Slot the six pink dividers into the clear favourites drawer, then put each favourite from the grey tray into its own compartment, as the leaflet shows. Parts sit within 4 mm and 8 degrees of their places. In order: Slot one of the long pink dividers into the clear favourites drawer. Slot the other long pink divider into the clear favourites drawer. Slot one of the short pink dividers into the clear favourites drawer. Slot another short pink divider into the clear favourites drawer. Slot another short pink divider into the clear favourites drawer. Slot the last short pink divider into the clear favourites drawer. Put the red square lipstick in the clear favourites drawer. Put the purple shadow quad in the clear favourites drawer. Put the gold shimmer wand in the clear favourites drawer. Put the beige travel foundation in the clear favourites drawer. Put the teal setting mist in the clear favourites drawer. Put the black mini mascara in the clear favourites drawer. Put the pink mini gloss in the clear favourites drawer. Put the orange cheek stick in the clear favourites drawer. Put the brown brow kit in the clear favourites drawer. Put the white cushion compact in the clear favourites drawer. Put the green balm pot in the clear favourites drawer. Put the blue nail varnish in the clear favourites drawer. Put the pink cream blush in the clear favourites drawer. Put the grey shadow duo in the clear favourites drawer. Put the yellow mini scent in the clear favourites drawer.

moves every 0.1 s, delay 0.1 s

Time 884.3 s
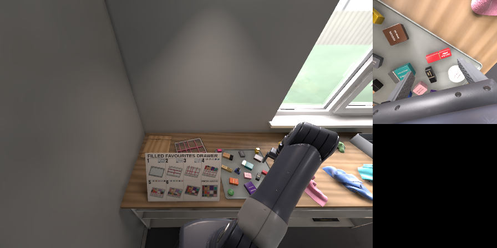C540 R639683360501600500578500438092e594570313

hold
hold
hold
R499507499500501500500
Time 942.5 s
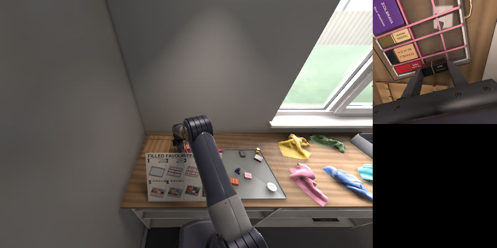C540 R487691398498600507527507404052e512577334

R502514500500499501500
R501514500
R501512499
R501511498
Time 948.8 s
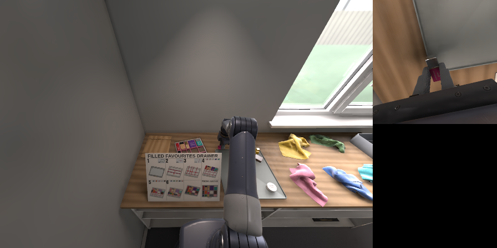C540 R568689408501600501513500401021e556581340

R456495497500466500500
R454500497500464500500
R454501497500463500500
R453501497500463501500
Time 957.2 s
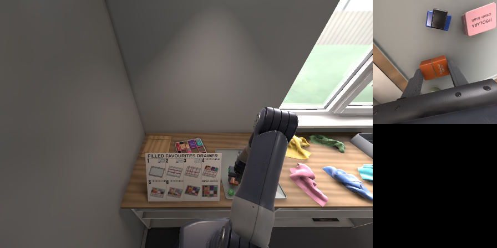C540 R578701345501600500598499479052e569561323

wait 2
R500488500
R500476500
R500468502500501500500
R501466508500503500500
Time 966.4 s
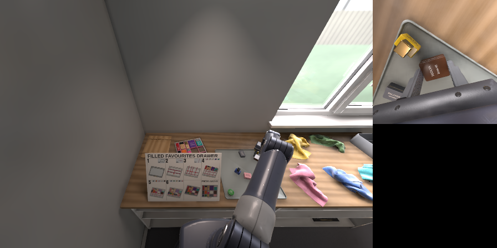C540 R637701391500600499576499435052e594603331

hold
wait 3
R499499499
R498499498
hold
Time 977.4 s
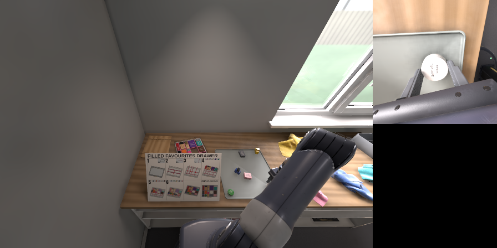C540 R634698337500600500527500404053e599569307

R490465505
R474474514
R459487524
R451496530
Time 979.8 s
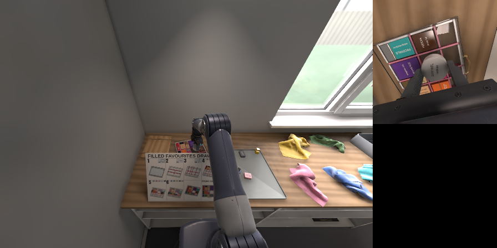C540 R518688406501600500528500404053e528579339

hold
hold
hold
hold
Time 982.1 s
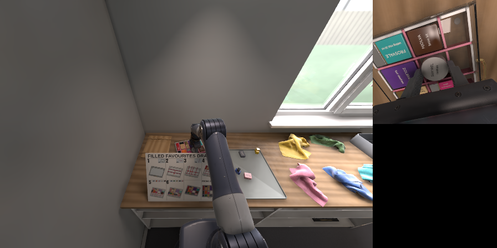C540 R517700407499600501528501404053e528586343

R501500498500500500503
R500495499
R500486500
R500477499
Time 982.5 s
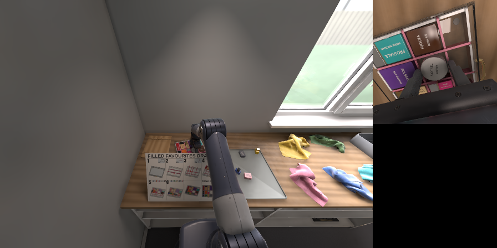C540 R517699406499600501528501404056e528585343

R501473499
R507473495
R518473488
R530477480499500500497
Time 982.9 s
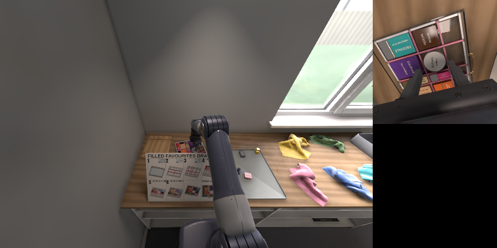C540 R518689406499600501528501404056e529578339

R541483474499500500497
R547487470
R549487468
R549487467
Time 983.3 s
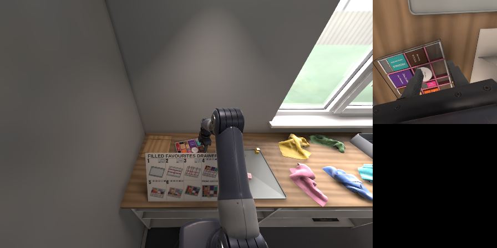C540 R537680394499600500528501404053e541563330

R549488468500500499500
R549488468
R547488468
R548488468
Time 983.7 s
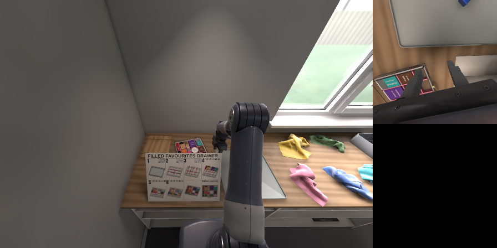C540 R556676382500600501528501404053e549556324

R548488468
R546489465
R541493460
R527501455
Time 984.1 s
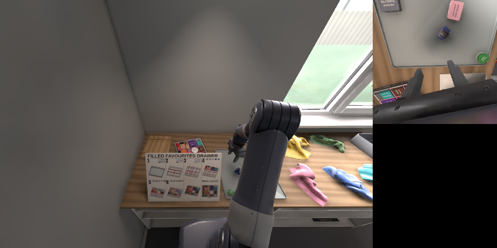C540 R579670366499600501528501404053e562548311

R509511449
R490519450
R477524454
R471525459499500499500
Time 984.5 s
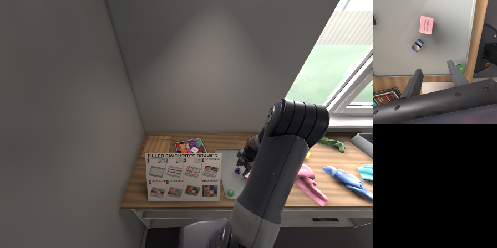C540 R582675347499600500528501404053e563545306

R469525460
R475523468
R485520481
R493515490
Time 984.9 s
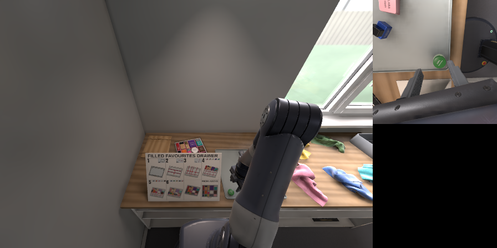C540 R571686330500600500528500404053e562546309

hold
hold
hold
R500500500
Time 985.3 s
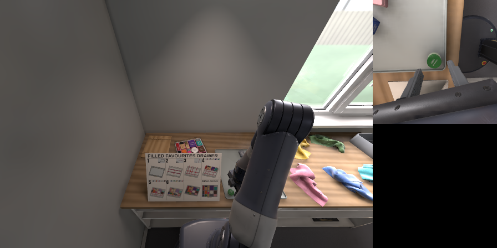C540 R569690328500600500528500404053e562548312

R500501500
R500508500
R500515500500501499500
R501519501
R500518500
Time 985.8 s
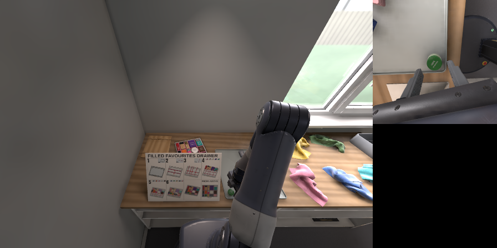C540 R569693328501600500527500404053e563551315

R500515499
R500511500
R501506500
R500502499
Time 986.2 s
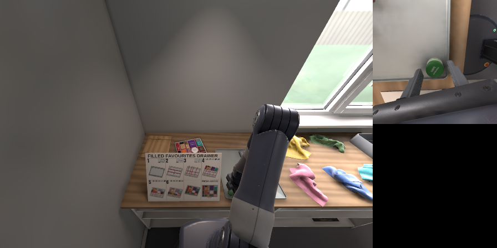C540 R569700328501600500527500404053e566557321

hold
R500499499500500500460
R500499500500500500460
R500500500500500500460
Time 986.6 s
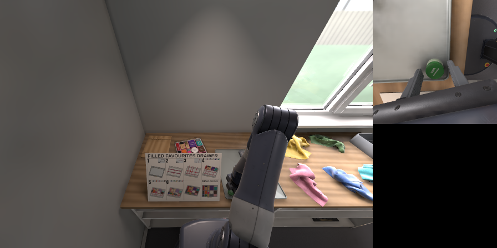C540 R569701328501600500527500404050e566558321

R500500499500500500460
R500500499500500500490
R500500499500500500490
R500500499500500500490
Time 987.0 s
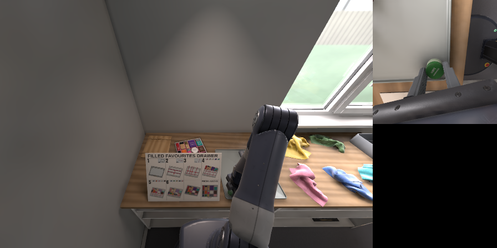C540 R569701328501600500527500404035e566558321

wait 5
R500488500
R500475500
R501466502
R505463507500499500500
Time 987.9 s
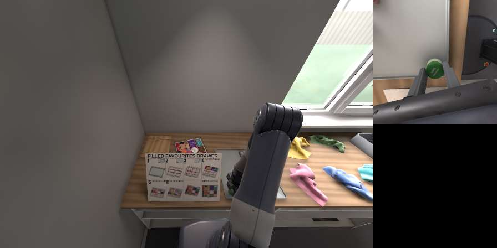C540 R569695328501600500527499404035e564553317

R515467520500497500500
R524473533500495500500
R531477542500494501500
R533480545500494500500
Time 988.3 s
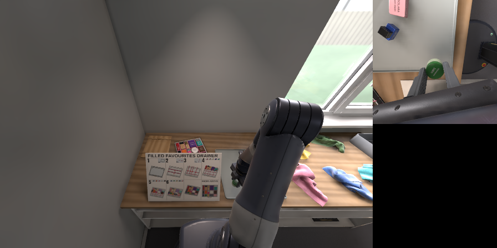C540 R575681337501600500531499405035e562545307

R534482546500493500500
R533483545500493500500
R533482546501493500500
R531483547501492500500
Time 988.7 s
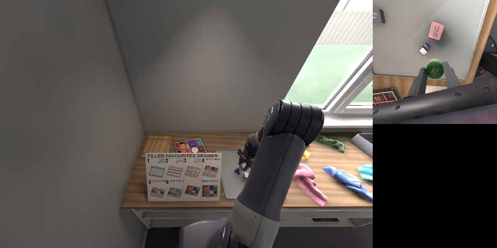C540 R589673357501600499541499409035e566548310

R525483550501489500500
R515485552501485500500
R493491548501480499500
R472497541501476499500
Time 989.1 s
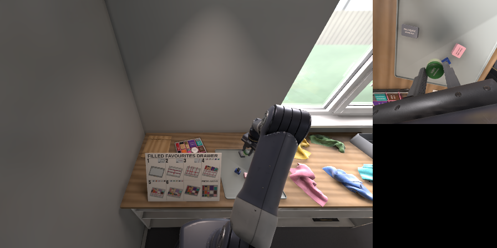C540 R599666380500600500556500417035e570557319

R454503527500475500500
R446509513500477500500
R442512503501479500500
R442513499501481501500
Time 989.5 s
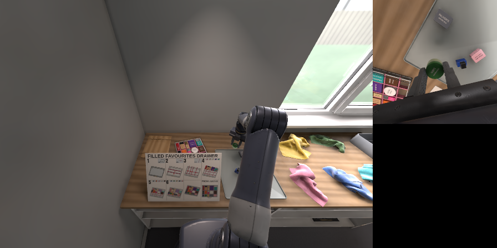C540 R582668392501600499582499442035e561561326

R442513497500482501500
R442513497500482500500
R442512497501482500500
R442513497501482501500
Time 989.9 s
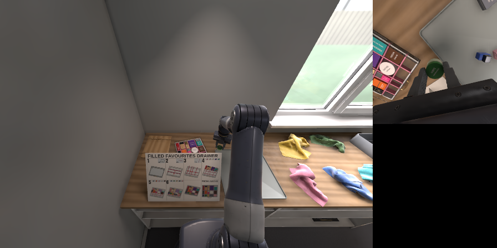C540 R556674391501600500595499468035e549560327

R442513496500482501500
R442513497500482500500
R443513497500482500500
R443513497500482501500
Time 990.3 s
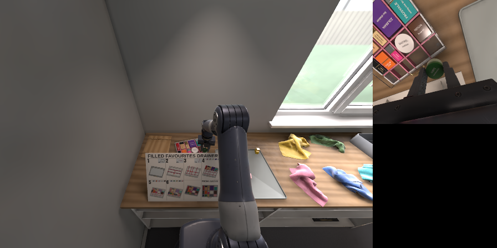C540 R527681390501600501600499499035e532563330

R445513497500483501500
R448513496501484500500
R463514497501488500500
R480514498500494501500
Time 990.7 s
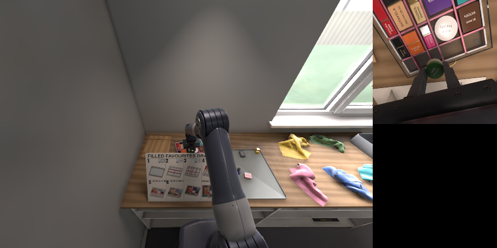C540 R506686388501600501598499522035e522567331

R493509499500498501500
hold
hold
R501505499
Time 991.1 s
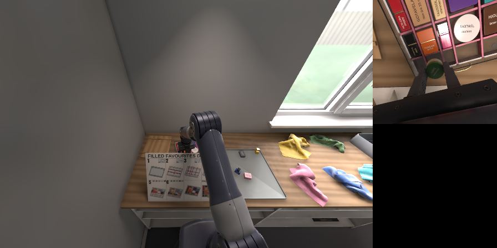C540 R500690388500600501596499527035e518570332

R501511498500499500500
R501513498
R501511499
R501510500
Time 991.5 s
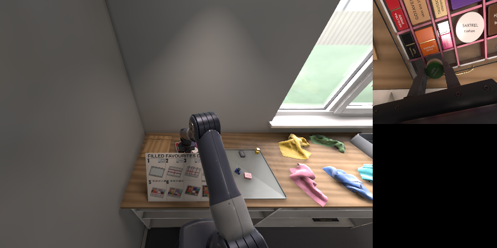C540 R500694388500600501596499528035e518572334

R501510499
R501509499
R501508499
R501504499
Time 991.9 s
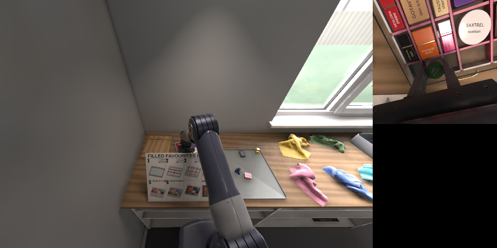C540 R501700388500600501596499528035e517576336

hold
hold
R501500499500500500510
R501500499500500500503
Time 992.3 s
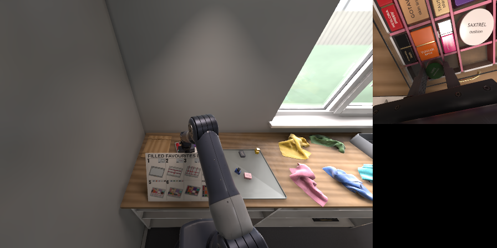C540 R501700388500600501596499528035e517577336

R500495499
R500486499
R500477499
R501474499
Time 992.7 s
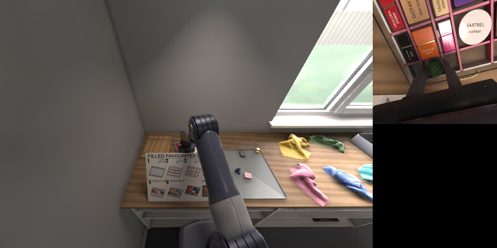C540 R501698388500600501596499528038e517575335

R508473499500503500500
R520474500500508500500
R535479500500513500497
R549486501499518500500
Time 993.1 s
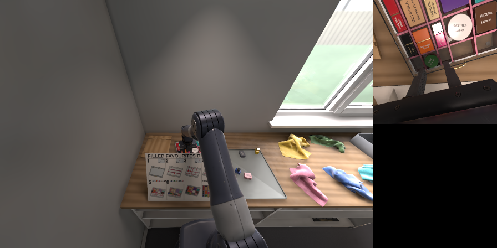C540 R504686388501600501597499523038e521567331

R558491501499521500500
R560493501500522500500
R559493501500522500500
R559492501500522500500
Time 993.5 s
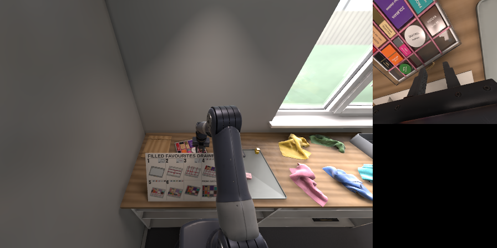C540 R528682389500600500600500492035e534563330

R560492499500522500500
R560493497500522499500
R558496492500521499500
R556499483500518500500
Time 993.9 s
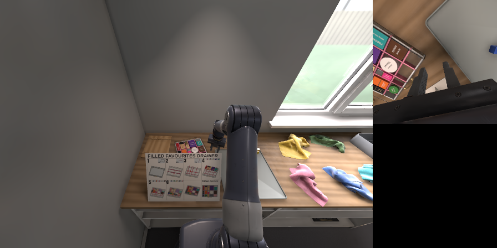C540 R554679390500600500591500459035e548562329

R552502472500515500500
R546505463500512499500
R541506458500509499500
R537508456500507500500
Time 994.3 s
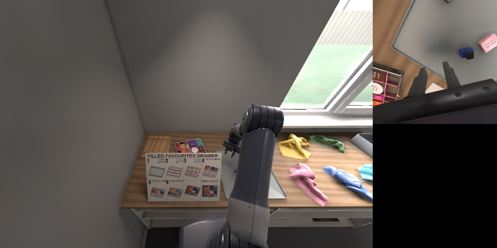C540 R577680379500600500579500439035e561559324

R529510464499505500500
R518513477499503499500
R508511489
R503505495
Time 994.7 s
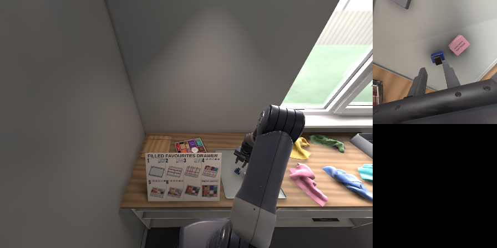C540 R589685365500600500574500433035e569558320

hold
hold
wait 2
R499500500
R498500500
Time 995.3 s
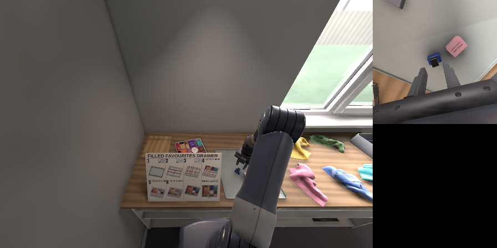C540 R590686363501600499574499433035e570558320

hold
hold
hold
R500507499
R501516499
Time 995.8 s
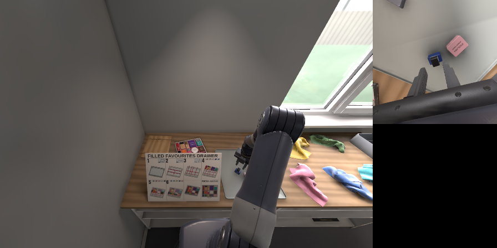C540 R590686364501600499574499433035e569558320

R501518499
R500516498
R500515499
R500512499
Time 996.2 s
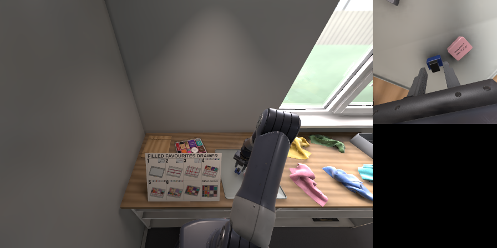C540 R590693363501600499574499433035e571563323

R500506499
R500501499501500500500
hold
R499499499500500500465
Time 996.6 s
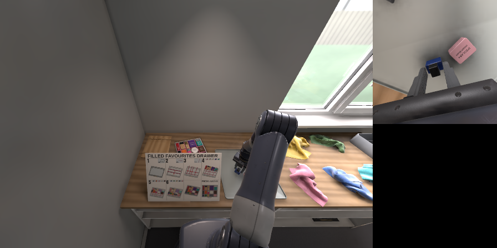C540 R590697363501600500574499433035e572565325

hold
hold
hold
hold
